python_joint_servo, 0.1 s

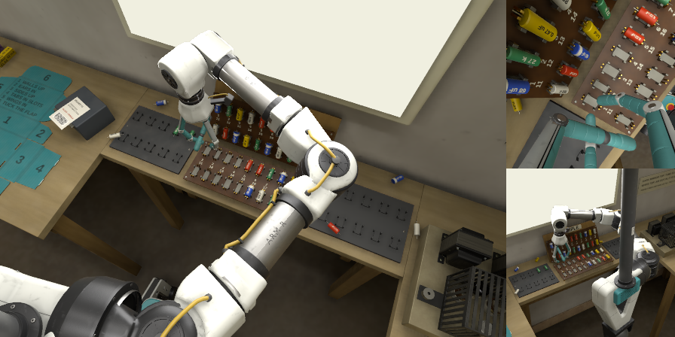R joints 93 32 -78 94 -97 100 69, 559 -67 66, 4 -3 -100, -99 15 -5, 46, tips 0 53 154, 15 8 200, -15 9 199. Torso joints 247. Base. Camera 96 -335 873, 45 13 -88, 24 -97 -2
arm.servo_j([1.623, 0.559, -1.362, 1.638, -1.688, 1.744, 1.210])
arm.gripper.move(0.046)
arm.move_thumb(0.000, 0.053, 0.154)
arm.move_index(0.015, 0.008, 0.200)
arm.move_middle(-0.015, 0.009, 0.199)
torso.move(0.247)
base.move(0.000, 0.000, 0.000)

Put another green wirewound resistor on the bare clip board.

arm.servo_j([1.616, 0.419, -1.380, 1.493, -1.752, 1.686, 1.202])
arm.move_index(0.016, 0.009, 0.200)
arm.move_middle(-0.015, 0.008, 0.200)
